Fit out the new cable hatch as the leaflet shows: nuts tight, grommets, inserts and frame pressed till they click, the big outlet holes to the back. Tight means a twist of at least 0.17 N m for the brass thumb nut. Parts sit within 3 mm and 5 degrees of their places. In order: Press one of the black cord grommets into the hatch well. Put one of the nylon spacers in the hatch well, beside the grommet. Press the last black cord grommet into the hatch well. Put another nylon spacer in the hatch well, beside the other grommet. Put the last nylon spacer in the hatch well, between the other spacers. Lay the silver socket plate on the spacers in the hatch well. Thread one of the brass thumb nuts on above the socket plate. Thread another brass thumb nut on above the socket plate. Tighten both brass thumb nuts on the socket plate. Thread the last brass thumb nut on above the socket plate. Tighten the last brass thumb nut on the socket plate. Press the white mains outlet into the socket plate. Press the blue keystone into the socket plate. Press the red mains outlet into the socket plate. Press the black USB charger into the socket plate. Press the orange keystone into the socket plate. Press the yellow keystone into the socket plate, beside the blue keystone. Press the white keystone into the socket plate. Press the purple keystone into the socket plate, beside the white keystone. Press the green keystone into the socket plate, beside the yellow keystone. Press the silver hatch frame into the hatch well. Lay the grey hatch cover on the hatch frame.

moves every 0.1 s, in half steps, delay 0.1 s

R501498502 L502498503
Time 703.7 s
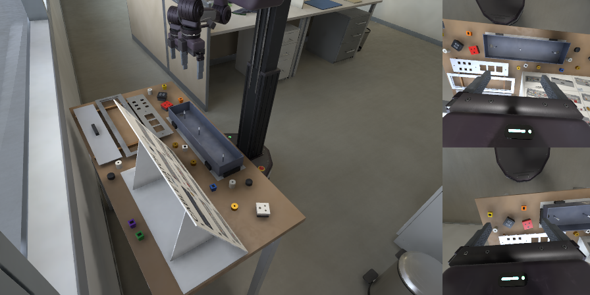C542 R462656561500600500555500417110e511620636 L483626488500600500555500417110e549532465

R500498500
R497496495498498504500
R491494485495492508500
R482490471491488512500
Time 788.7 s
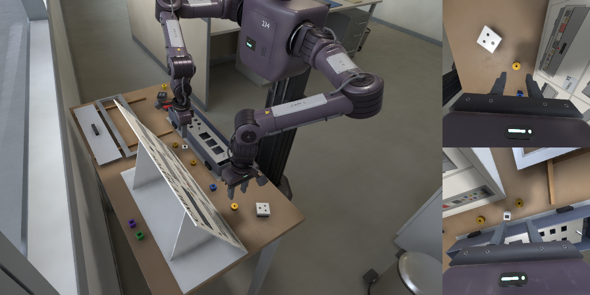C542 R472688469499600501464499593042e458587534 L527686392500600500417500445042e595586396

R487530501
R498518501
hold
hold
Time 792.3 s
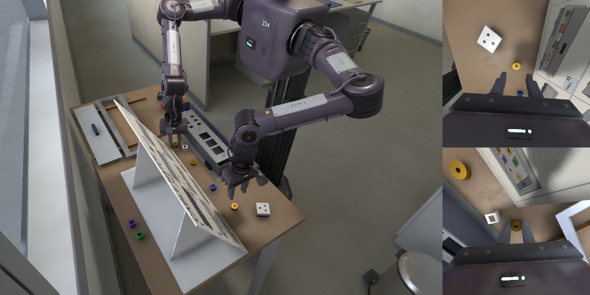C542 R466705469500600500400500493022e462588527 L527686392500600500417500445042e595586396

R501438513500494500500
R504418530500486500500
R509418553500476500500
R511432577502464499500
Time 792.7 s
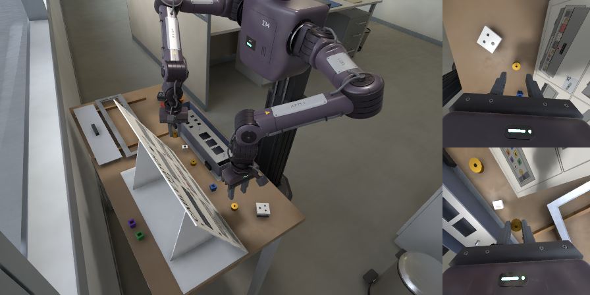C542 R466690473499600499401499486022e459579533 L527686392500600500417500445042e595586396

R514458601502452499500
R516482616501444497500e479482597
R517494618501444497500e478510607
R515498610502448499500e484520605
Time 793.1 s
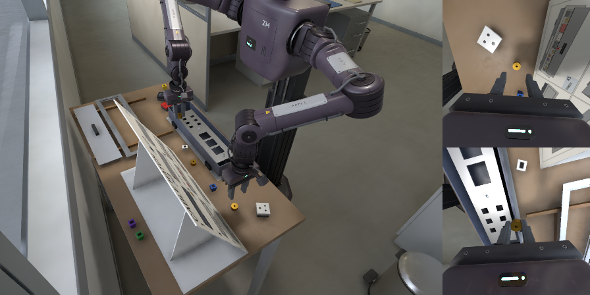C542 R469683495500600500413500450022e455569551 L527686392500600500417500445042e595586396

R513500591502456499500e493528589
R511502568502466499500e497534572
R507506543500480500500e500530542
R503510521500490500500e499522522
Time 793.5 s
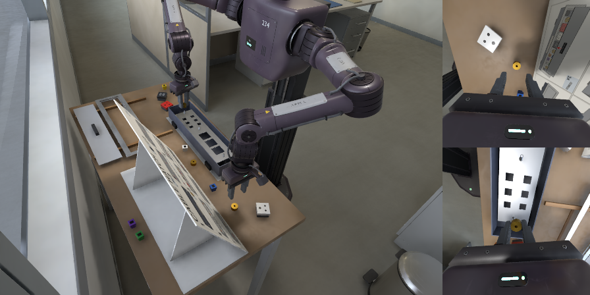C542 R472683513500600500432500427022e453575573 L527686392500600500417500445042e595586396

R502514511e498522508
R500518504e498524497
R501516502e498516492
R501512502e499510494
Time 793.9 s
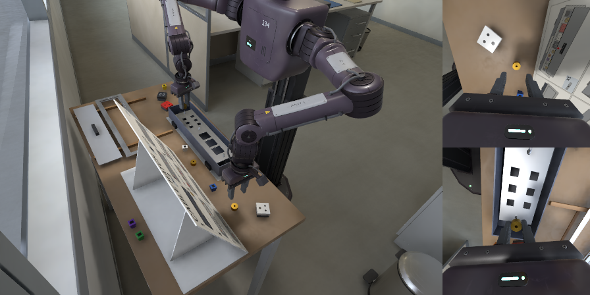C542 R472687515501600500434501425022e453580576 L527686392500600500417500445042e595586396

hold
hold
R501498502
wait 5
R503506501
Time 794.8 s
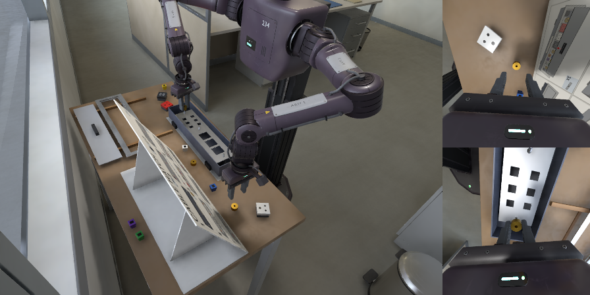C542 R472688514500600500434500425022e453581576 L527686392500600500417500445042e595586396

R503512501499500503500
R501514502
R501512502
R501514502 L501498502
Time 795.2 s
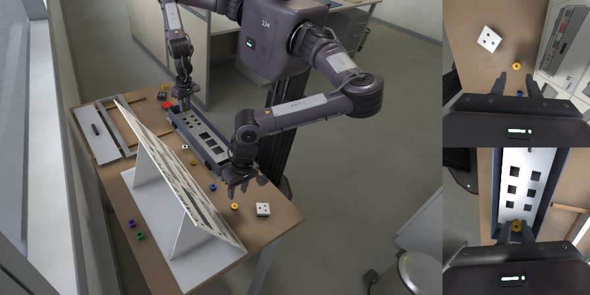C542 R472690514499600500434500425022e452582574 L527686392500600500417500445042e595586396

R502514503
R501514502
R501512502
R501506502
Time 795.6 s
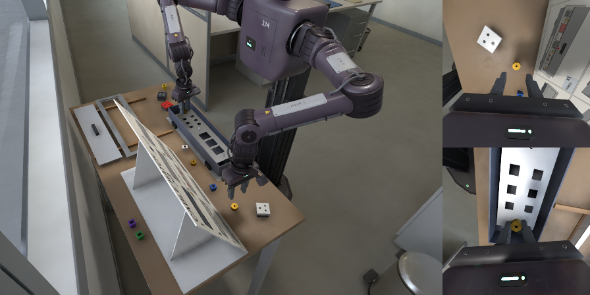C542 R472693514499600500434499425022e452584574 L527686392500600500417500445042e595586396

R501504502
hold
hold
L501498502500494500500
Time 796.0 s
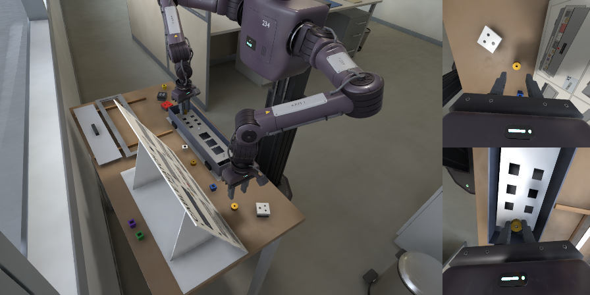C542 R472694514499600500434500425022e452584573 L527686392500600500417500445042e595586396

L501498502500488500500
L501500502500482500500
L501506502500476500500
L501518502500474500500
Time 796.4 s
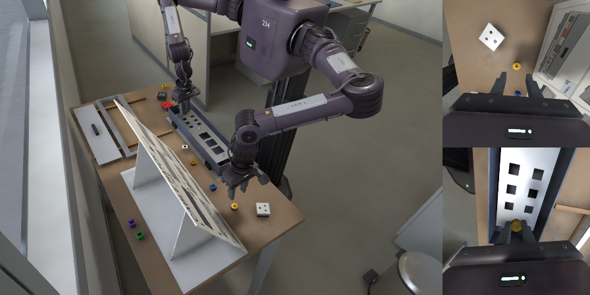C542 R472694514499600500434500425022e452584573 L527686392500600500423500436042e595586396

L500530500500476500500
L498546501500484500500
L501558502500492500500
L502556503
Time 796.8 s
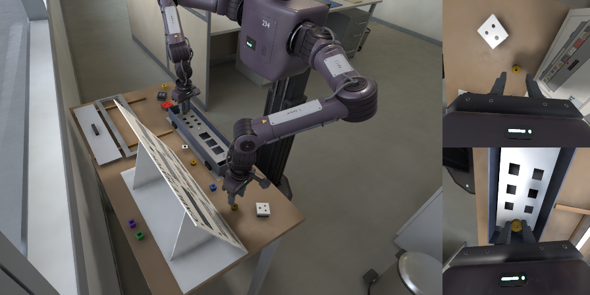C542 R472694514499600500434500425022e452584573 L527695392500600500433500425042e593589396

L501546502
L501532502
L501520502
L501508502e488498500
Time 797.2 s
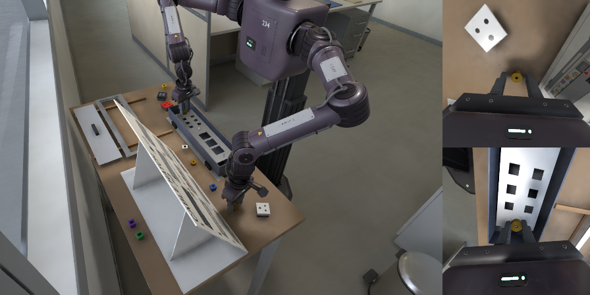C542 R472694514499600500434500425022e452584573 L527704392500600500434500425042e589593396

hold
hold
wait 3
L499496503
hold
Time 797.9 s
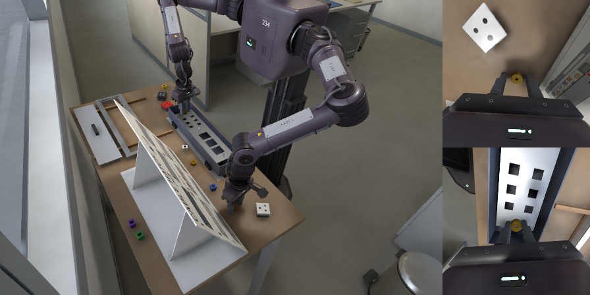C542 R472694514499600500434500425022e452584573 L527705392500600500434500425042e588593396

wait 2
L499498503500500500460
L499498503500500500460
L501498502500500500460
hold
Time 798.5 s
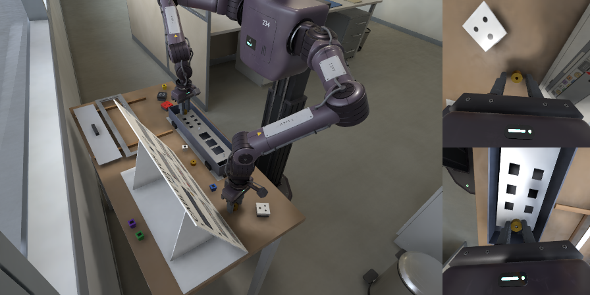C542 R472694514499600500434500425022e452584573 L527705393500600500434500425037e588593396

L501500502500500500471
hold
L500490507500496500500
L497474518500490500500
